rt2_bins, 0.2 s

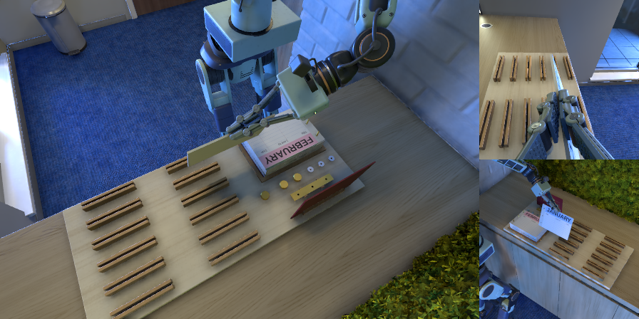R 448 -285 256, -18 -83 -52, -94 0 33, 3. Base. Camera 716 -445 687, -41 26 -87, 49 87 3

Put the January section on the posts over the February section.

0 128 148 119 128 158 128 255 128 128 128
